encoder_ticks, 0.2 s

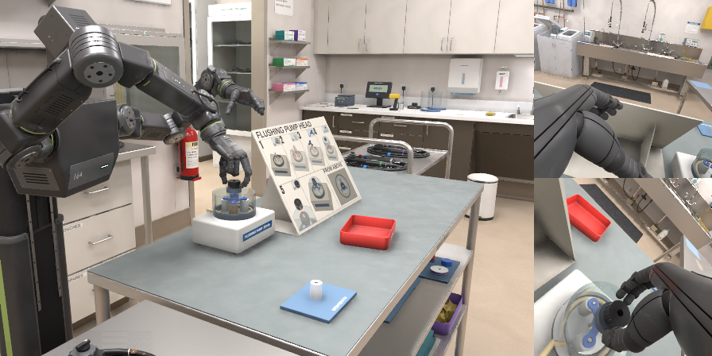R joints 130 9 -124 101 89 -65 103, 523 2 1054, -2 1 -100, 97 -25 -2, 41, tips 12 13 104, 20 66 105, 6 66 105, -9 34 54, -18 33 48. L joints 8 75 28 122 95 -62 59, 455 301 1199, 26 -75 -61, -96 -23 -14, 81, tips 13 10 103, 18 -89 104, 3 -89 105, -11 -90 102, -24 -88 86. Torso joints 703. Base. Camera 898 -1101 1345, -25 94 -24, 97 26 1
3533,2147,639,3197,3063,1313,3218,41,12,13,104,20,66,105,6,66,105,-9,34,54,-18,33,48,2141,2903,2366,3435,3131,1340,2725,81,13,10,103,18,-89,104,3,-89,105,-11,-90,102,-24,-88,86,703,0,0,2048

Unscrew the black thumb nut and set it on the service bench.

3531,2009,605,3044,3238,1127,3463,21,12,25,104,20,54,105,6,54,105,-9,34,56,-17,33,50,2141,2902,2367,3435,3132,1339,2725,81,13,10,103,18,-89,104,3,-89,105,-11,-90,102,-24,-88,86,703,0,0,2048
